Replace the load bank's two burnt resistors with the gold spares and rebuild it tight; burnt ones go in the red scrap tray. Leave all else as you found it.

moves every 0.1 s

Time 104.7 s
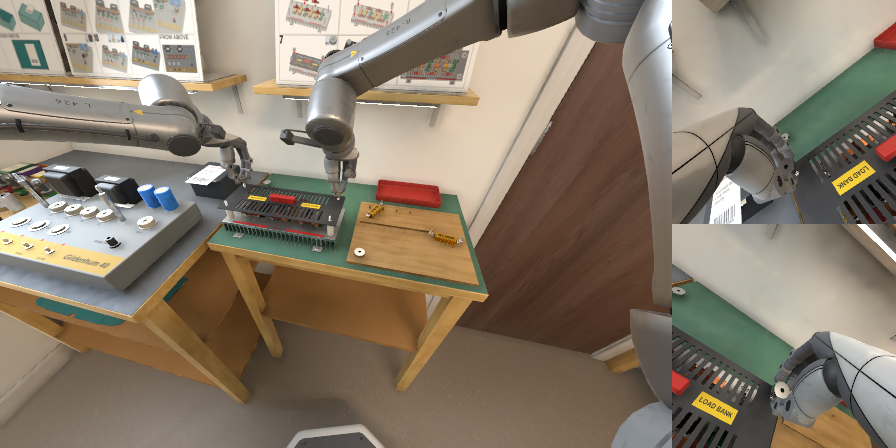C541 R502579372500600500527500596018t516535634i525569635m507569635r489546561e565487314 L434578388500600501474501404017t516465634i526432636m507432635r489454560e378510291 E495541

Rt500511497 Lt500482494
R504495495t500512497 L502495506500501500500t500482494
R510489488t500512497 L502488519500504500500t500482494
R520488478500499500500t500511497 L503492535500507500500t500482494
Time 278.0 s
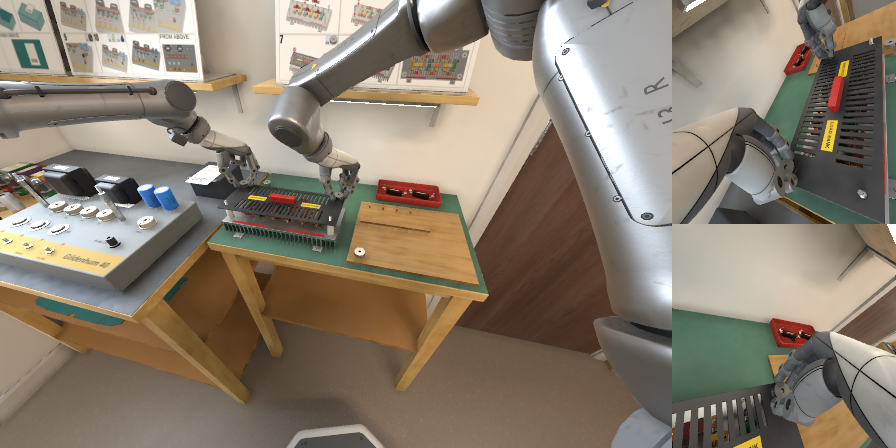C541 R501583373500600500587500550017t516535634i526569635m507570635r489546561e546491317 L434582389499600500411499455017t516465634i526432635m506432635r489454560e380519297 E495541

R501499499499547500500t501513496i499493498m500495498 L501498500500553499500t500489497i499508498m500506498
R501498499500530500500t500504499i499498500m500498499 L502497499500536499500t500496499i500503499m500502499
R501497498500509500500t500499500i499500500m500501500r500499501 L502497499499511499500t500501500i499500500m500499500
R501497497500482500500i500501500 L501496498499480500500i499499500e492489490
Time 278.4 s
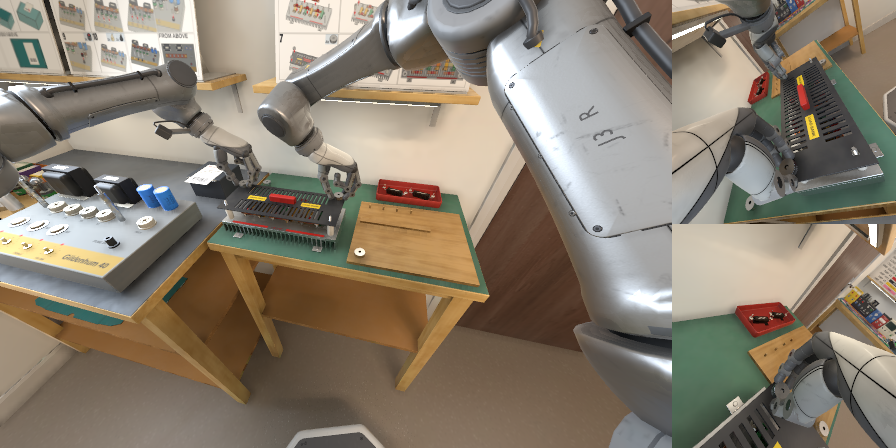C542 R501583372500600500599500517019t516534634i525569636m507571635r489546560e539497319 L434582388500600500400500493019t516467634i526431636m506431635r489454560e386527306 E495541

R501497497500461500500t500499500i500501500 L501496498500457500500t500501500m500499500e480474474
R501497497500450500500i500501500m500501500 L501496497501448501500i500499500m500499500e482465470
R501497498500449500500t500497500i500503500m500503500 L502498497501450500500t500503500i500498500m500497500e494461475
R502499500500449500500t499497500i499503500m500504500 L503499499501456499500
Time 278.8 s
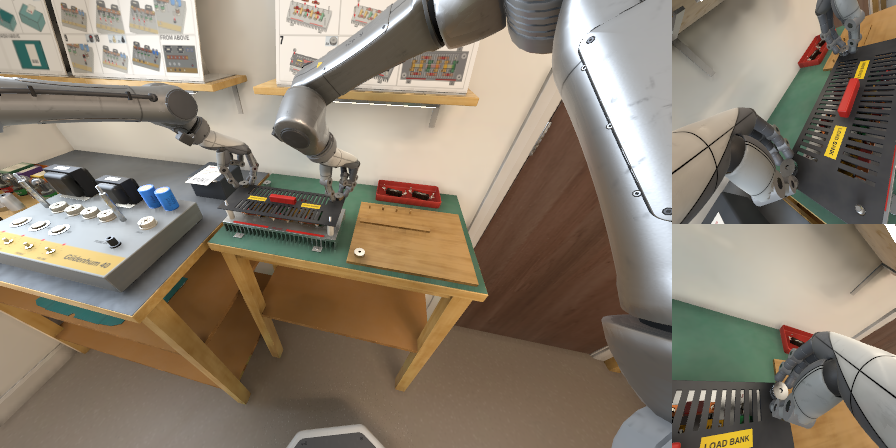C541 R501582372501600500564500577025t515532634i526573636m507573635r489545561e550489316 L434582389499600499430499429025t515469634i526428636m506428635r489454560e380514295 E495541

R502500500500449501500e546493496 L502499499501461499500t500502500
R502500499500448501500t500497500i500500499m500501500r500499504 L502499499501463500500t500501500i500499499r500502504
R502499499500449501500i501499500m500498500r500499506 L503499498501463501500t500501500r500503507e512484499
R502500499500450501500r500499506 L503500498501459501500r500502508e503504506
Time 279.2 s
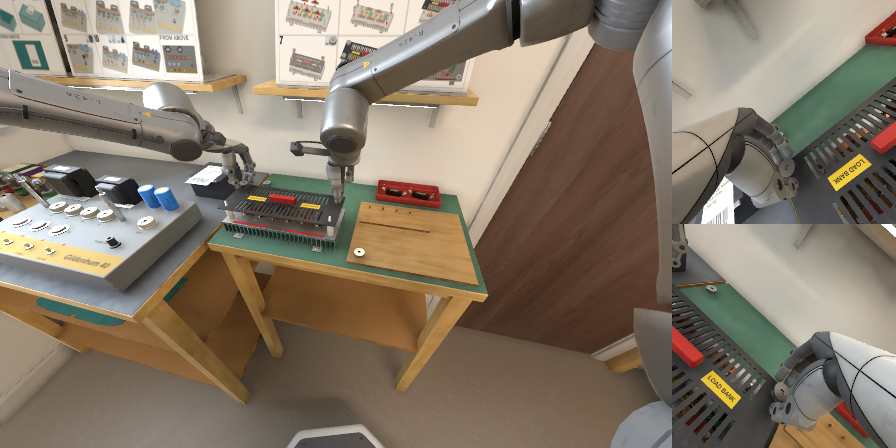C541 R501582372501600500496500600029t515529634i526574636m507574635r489544566e569488315 L435582388500600499476499403027t515470634i526427635m506427635r489456566e385501292 E495541

R502501500500451501500t500502500i500499500r500499506 L501501499501453500500t500500501i500502500m500502500r500501507
R502501500500455501500t501505500i500495500m500496500 L501501500501447500500t500497501i500504501m500505500
R503501500500461502500i500494500m500495500r500500503 L503500500501447501500t501496500i500504500e538492524
R503500500500476502500t501504500i500494500m500495500 L503499500501464501500t501494500i499499500m500505500
